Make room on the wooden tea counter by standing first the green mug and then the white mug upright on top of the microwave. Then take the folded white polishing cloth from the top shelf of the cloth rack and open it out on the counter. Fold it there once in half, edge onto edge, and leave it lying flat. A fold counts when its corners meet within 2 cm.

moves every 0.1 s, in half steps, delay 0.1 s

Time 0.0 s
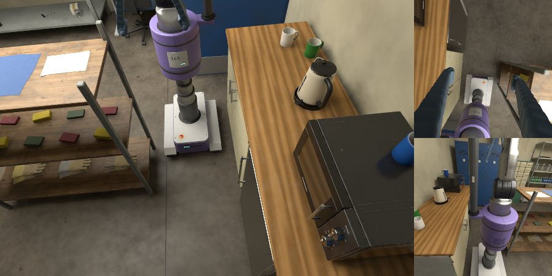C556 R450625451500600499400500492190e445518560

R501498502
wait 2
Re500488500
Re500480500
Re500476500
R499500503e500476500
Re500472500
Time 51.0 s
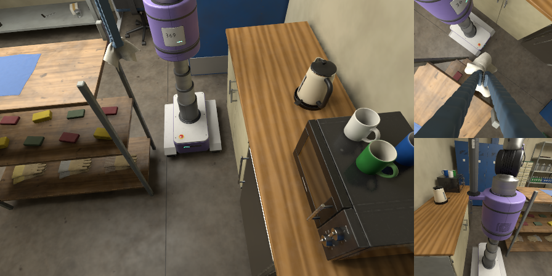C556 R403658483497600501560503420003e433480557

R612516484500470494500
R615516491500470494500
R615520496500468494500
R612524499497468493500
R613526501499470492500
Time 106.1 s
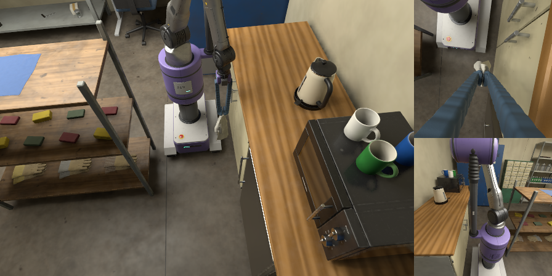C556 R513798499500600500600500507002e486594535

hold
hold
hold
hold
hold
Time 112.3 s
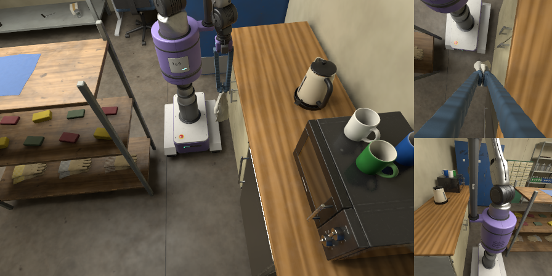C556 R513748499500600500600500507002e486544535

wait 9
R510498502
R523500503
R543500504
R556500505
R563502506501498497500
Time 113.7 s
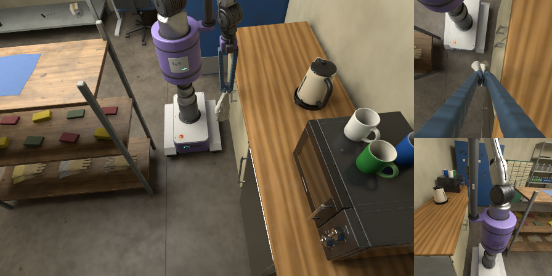C556 R521748499499600500600501507002e491545536

R564502508
R561500507
R560500508
R559500506
R557500507
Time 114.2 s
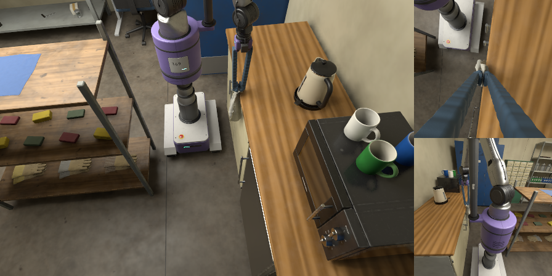C556 R538749501499600500600501508002e501549537

R555498507
R555498507499500498500
R556500509
R558498509
R555498507
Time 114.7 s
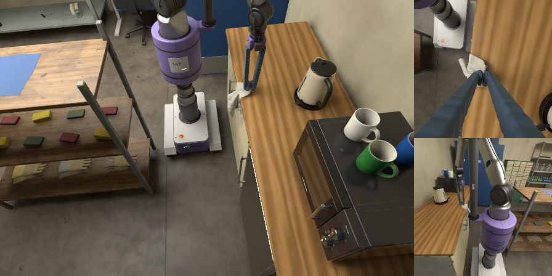C556 R554749503499600500600501508002e509553539

R553498508
R557498511
R558498510
R559498512
R559500512
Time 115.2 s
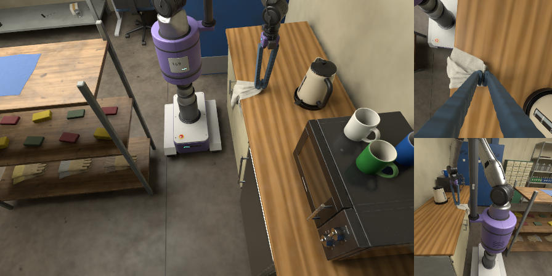C556 R570750505499600500600501508002e517557541

R559498512
R559498512
R560498514
R560498514
R557498513
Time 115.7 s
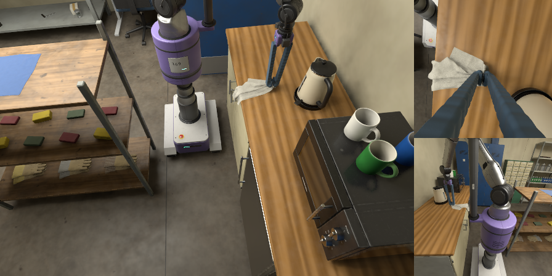C556 R586750509499600500600501508002e526562543

R559498512
R560496514
R560498514
R559498512
R555498512
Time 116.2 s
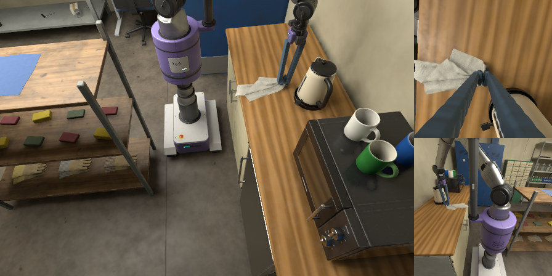C556 R602749512499600500600501508002e534568546

R543498510
R529498507
R513498505
hold
R500496500499500498500
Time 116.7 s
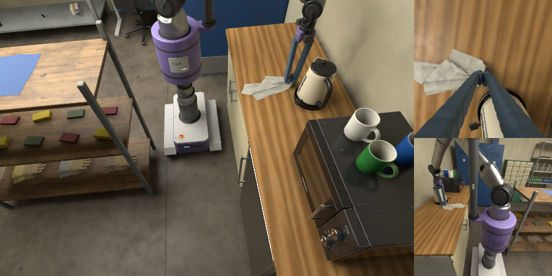C556 R609750514500600500600500508002e538570547

hold
hold
hold
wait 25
R496504502
R494510500
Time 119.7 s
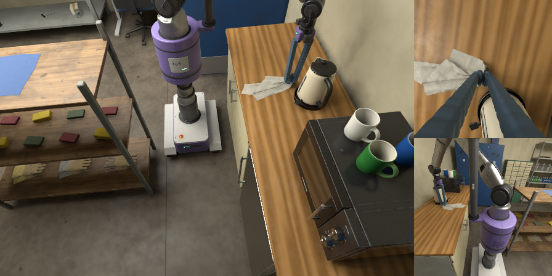C556 R609750514501600500600499508002e537570547

R492512501
R491512499
R492514501
R496512502501500502513
R504506500
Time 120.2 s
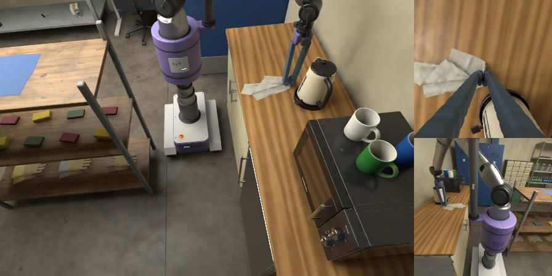C556 R607754514500600500600500508002e538571546

R511504500500500500522
R513504501
R514504503500500500514
R519504503
R516504502
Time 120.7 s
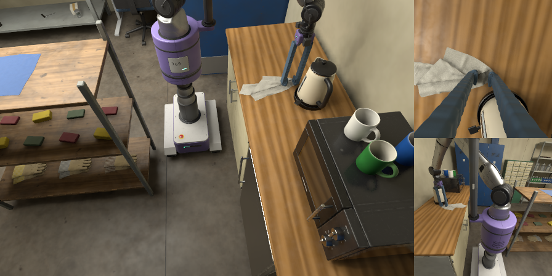C556 R611754514500600500600500508042e540574546

R510504502
hold
R501494502
R497482503499502498509
R492468506499504498500
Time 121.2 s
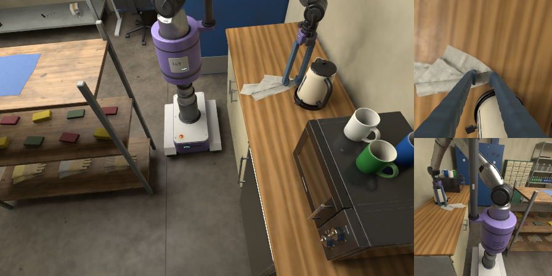C556 R612753514500600500600500508044e540573547

R482456510498508501532
R475460513499518503500
R469472519501530502540
R462476522500534500535
R460478523500536500540
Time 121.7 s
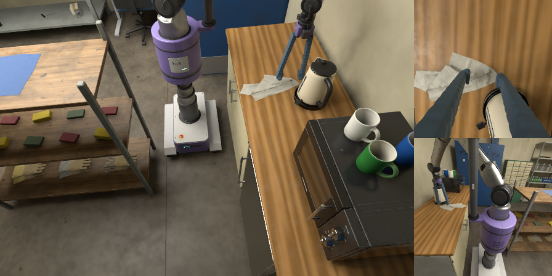C556 R606745517500600500600500490112e532564551

R464480523501532502524
R471484519501526502516
R479488513501518502500
R486490508501512502500
hold
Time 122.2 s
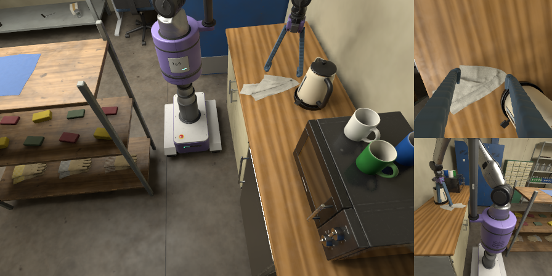C556 R598740522501600499594499466149e527559554

R498498501
hold
hold
R502508506502500499495
R506522508504502498500
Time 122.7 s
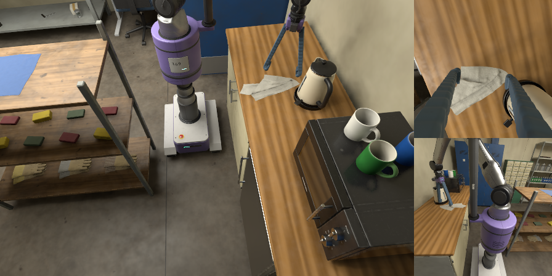C556 R598740522500600500594500465149e528559553

R509538511506502498500
R512550514507502497500
R509550511
R504540505501502497500
R501528502
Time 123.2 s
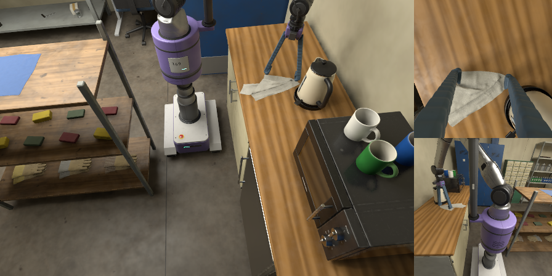C556 R600753525501600505593500463144e534566549

R501518502
hold
hold
hold
hold
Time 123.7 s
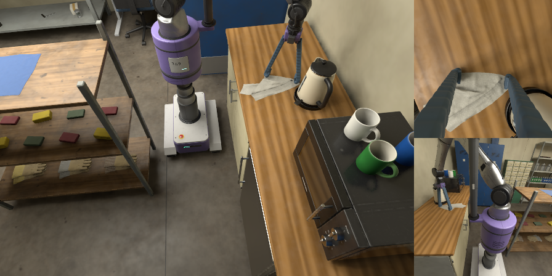C556 R600755525503600504593499463145e535567549

R500506506500506500500
R502506510500512500505
R504506516500520500500
R505506522500526500508
R508504525500530500500
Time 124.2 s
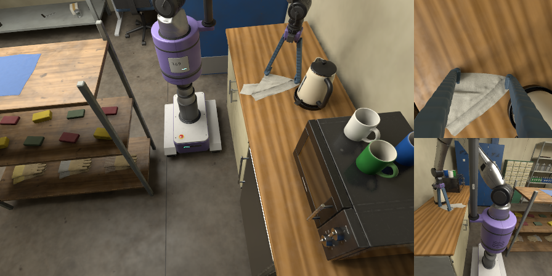C556 R601756528503600503587499451154e535566551

R511504526502534499504
R513504525502536499500
R514504524500536500500
R518504523500536500500
R522504521500536500500
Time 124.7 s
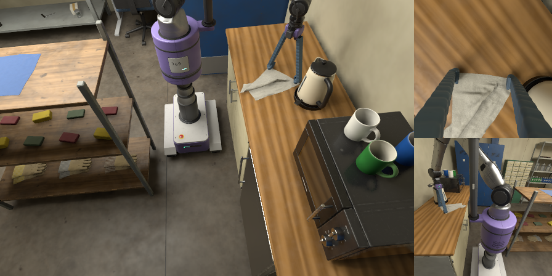C556 R605756534504600502567499425158e537567555

R522504517499536498500
R524504516499536498500
R525504513499536498500
R526504511499536498500
R527504508499534498500
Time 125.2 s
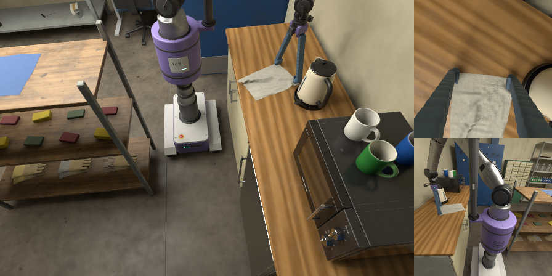C556 R612756538504600501538500408158e541569559

R526504506499534498500
R524504505499534498500
R521504504499530498500
R519504503499522498500
R512504502499516498500
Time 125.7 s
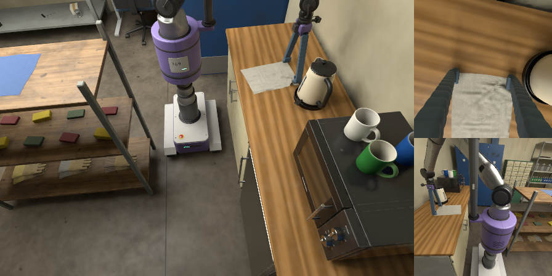C556 R618756538504600500512500401158e543571560

R507504501499510498500
R503504501
hold
hold
R505504502497498499500
R509504505497496499500
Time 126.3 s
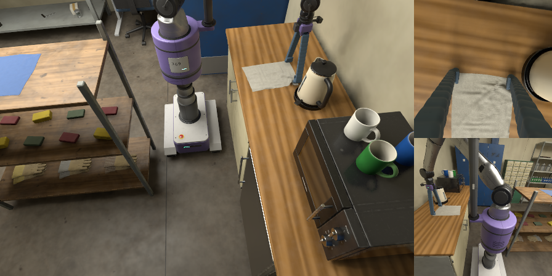C556 R619756539505600500508500400158e544571560

R513504505498494501500
R512504504498492501500
R512504504497492499500
R510502504499494498500
R505494502
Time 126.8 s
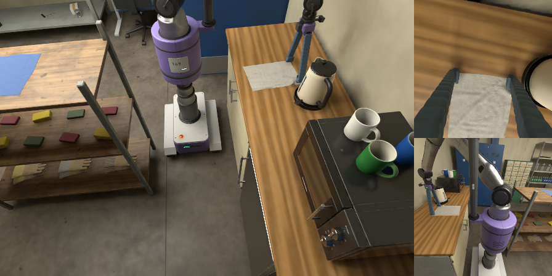C556 R622756540504600500515500401158e545573561

R500482500497498499494
R491466499497492499500
R488458498500484500483
R488468498500464500500
R488482498499446503482
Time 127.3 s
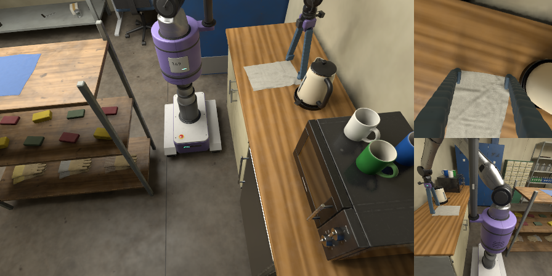C556 R621749539505600500525499403138e541568562

R488486498499438503500
R488488498499436503480
R486488497499434503500
R487488499499434503480
R485488500499434503500
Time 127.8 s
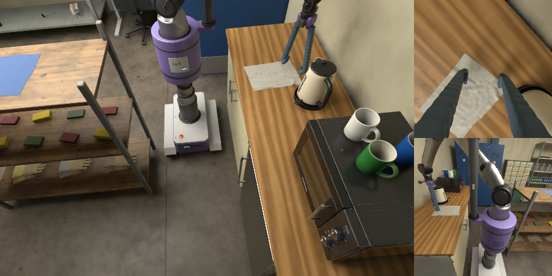C556 R618746539503600501576498435097e539566561

R484490498499434503480
R486490497499434503500
R486488497498436501481
R486488497498442501500
R488490498499452503500
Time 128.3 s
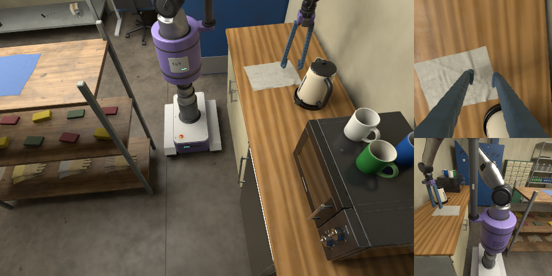C556 R614744538501600500600499491050e537564561

R494494500499466503500
R496496502500480500500
R498496501500492500500
hold
hold
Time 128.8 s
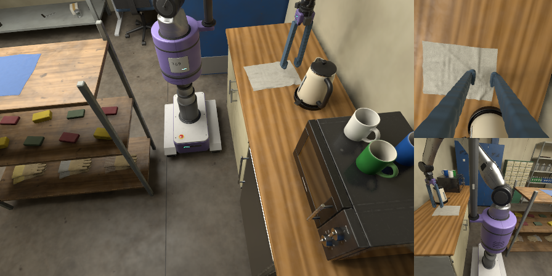C556 R612743538500600500599500514050e536564562

R498496501500500500500
R498496501
R500500500
R502508499500498500500
R504518498
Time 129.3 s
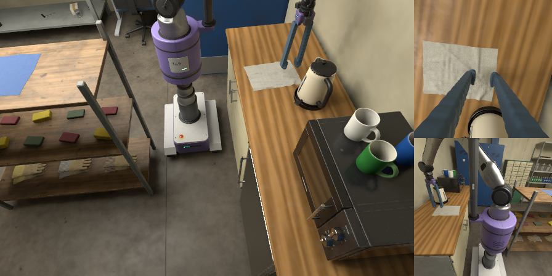C556 R612743538500600500599500514050e537564561

R506532498500496500500
R506538498
R502534499
R500526500
R500516500
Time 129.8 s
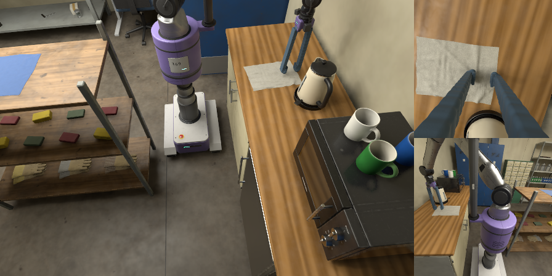C556 R613752537500600500599500516050e542570560

R500512500500500500490
R500506500
R499504498500500500490
R497504499500500500490
R496504502499500503490
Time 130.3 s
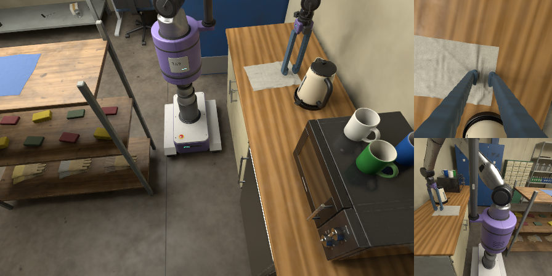C556 R614754537501600500599499516031e542570559

R496504502499500503490
R496504502501500502490
R496504502501500502490
R496504502501500502492
R497504503499500503495
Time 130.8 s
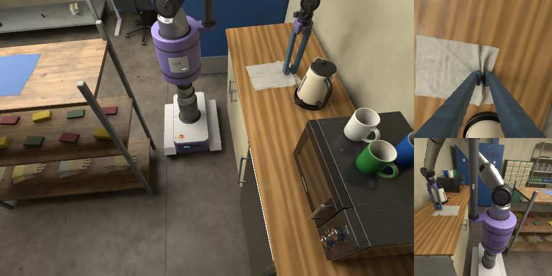C556 R614754537501600500599499516006e542570559

R496504500
hold
R498504501500500500500
hold
hold
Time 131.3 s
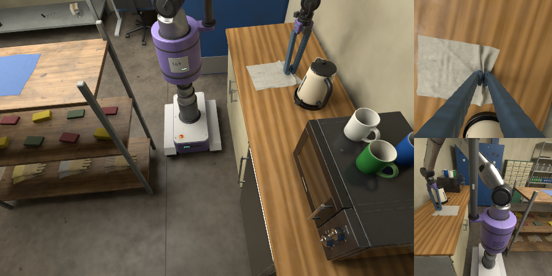C556 R614754537501600500599499516002e542570559

R491496499
R481484497
R470468495
R461454495
R455454495
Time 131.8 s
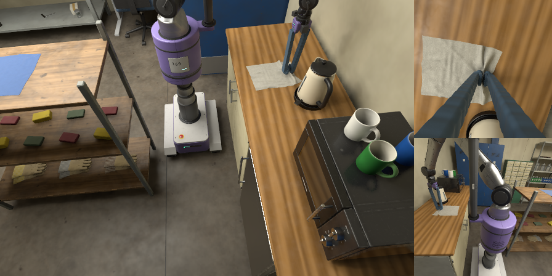C556 R609749536501600500599499516002e536564560

R450460495
R441472494
R433484495
R431498496
R431510496
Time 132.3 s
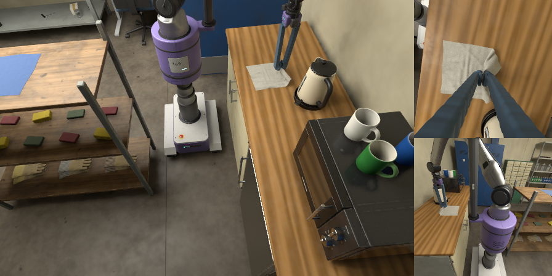C556 R593742534501600500599499516002e524555560

R438518496
R446518494
R450518495
R453520496
R462518496
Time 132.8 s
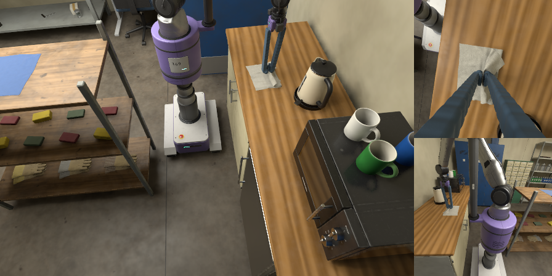C556 R577748533501600500599499516002e520553557

R472512496
R484504498
hold
R501498502
hold
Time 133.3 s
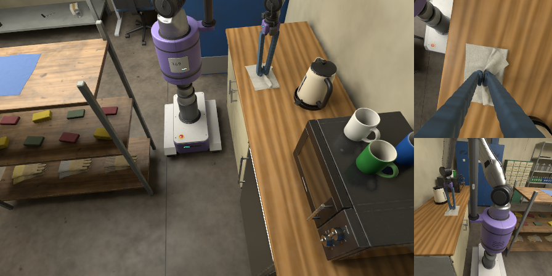C556 R572750532500600500599500516002e520553556

hold
hold
R497498499500498500500
R496498495500494500500
R496498495500494500500
R497498497500494500500
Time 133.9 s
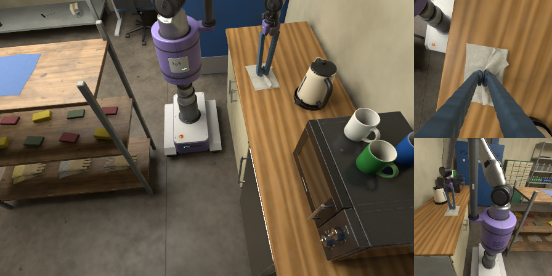C556 R572750531500600500598500519002e520553555

R497498499
hold
hold
hold
R500500500500500500513
R499500498500500500515
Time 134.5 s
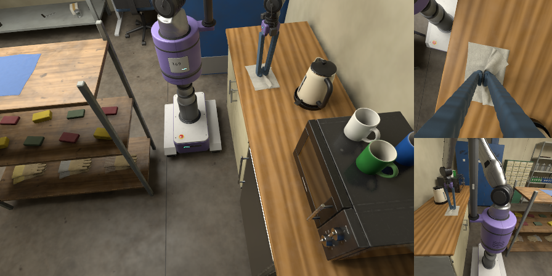C556 R572750531500600500598500521002e520553555

R499490498
R498476501500500500506
R499462503
R501454502500502500514
R505462502500514500500
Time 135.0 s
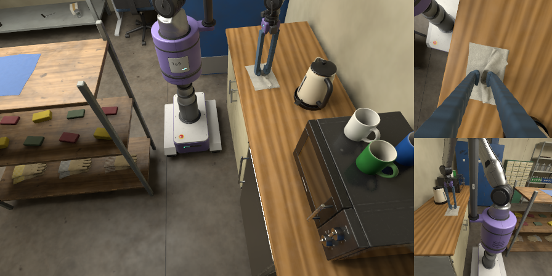C556 R572745531500600500598500521028e515549557

R508478503501532502521
R512490502501548502500
R510494502500558500527
R510496504498564501500
R512496504498566501528
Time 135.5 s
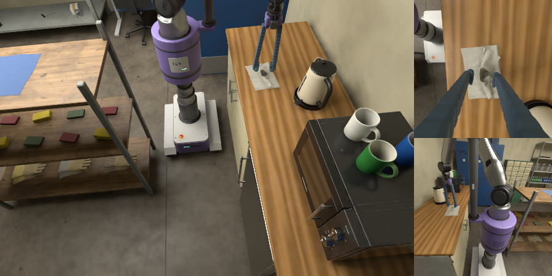C556 R574741531500600500598500481080e515549558

R514498503500566500500
R512498504499566498527
R514500503499566498500
R515500505500564500527
R514500503500564500500
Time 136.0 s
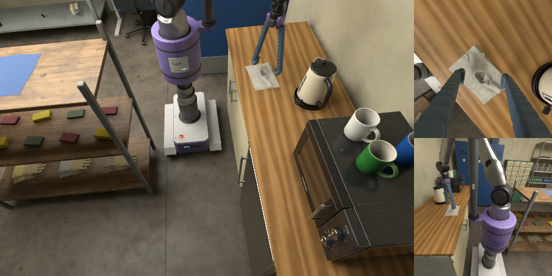C556 R578741532500600500568500427128e517550559

R514500503500564500522
R514498503500558500500
R512498504500548500506
R508498503500534500500
R503498503500520500500
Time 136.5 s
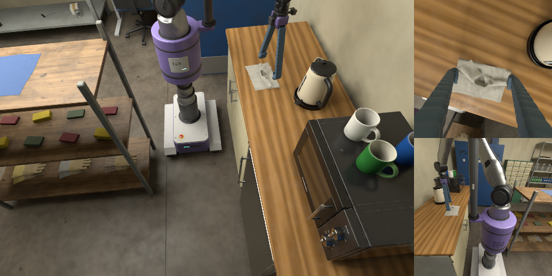C556 R581741533500600500522500402165e519552559

R501496502499508498500
hold
R500498500500500500500
hold
hold
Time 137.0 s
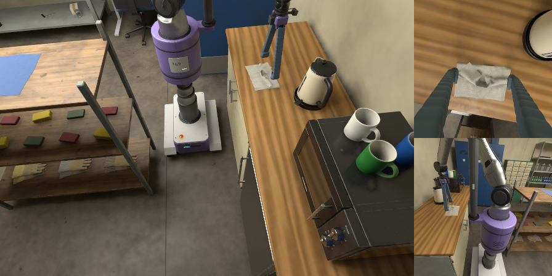C556 R582741533500600500515500401165e519551559

R505502502500500500504
R510512504
R519526505
R526534505
R526538505497500499500
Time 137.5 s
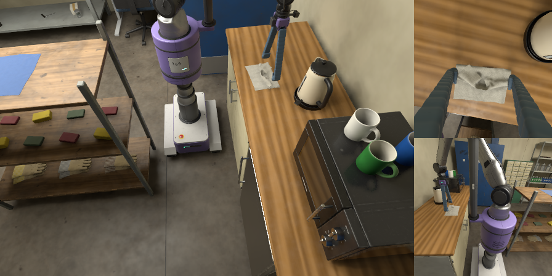C556 R585745533500600500516500401169e525556558

R521538504
R512532504
R505528502
R500520500
R498514501
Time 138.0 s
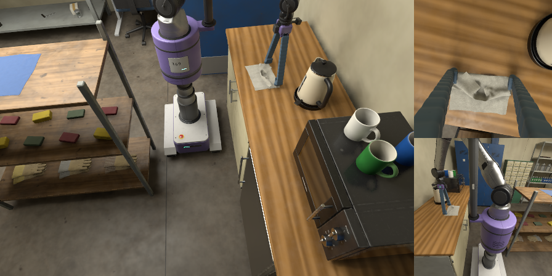C556 R589755534500600499515499401169e532561557

hold
hold
hold
hold
R497504497
R491504489
